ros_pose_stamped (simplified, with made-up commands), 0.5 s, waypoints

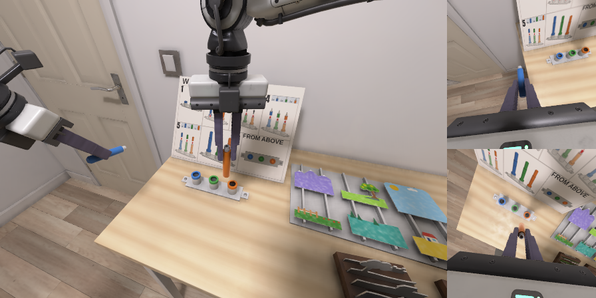R 437 -85 1030, -1 0 -100, -18 -98 0, 18. L 526 216 1014, 41 -29 -86, -57 -82 0, 18. Base. Head -12 38. Camera 155 -18 1271, 77 -16 -62, -21 -98 0
right_pose: {position: {x: 0.4365, y: -0.0853, z: 1.0304}, orientation: {x: -0.996, y: 0.088, z: 0.004, w: 0.001}}
right_gripper: {position: 0.0182}
left_pose: {position: {x: 0.5257, y: 0.2157, z: 1.0144}, orientation: {x: 0.921, y: -0.290, z: 0.248, w: 0.078}}
left_gripper: {position: 0.0178}
base: {forward: 0.0000, left: 0.0000, turn_left: 0.000}
head: {pan: -0.208, tilt: 0.663}

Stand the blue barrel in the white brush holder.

right_pose: {position: {x: 0.4615, y: -0.1108, z: 0.9791}, orientation: {x: -0.996, y: 0.087, z: -0.001, w: 0.001}}
right_gripper: {position: 0.0133}
left_gripper: {position: 0.0139}
base: {forward: -0.0001, left: 0.0000, turn_left: 0.000}
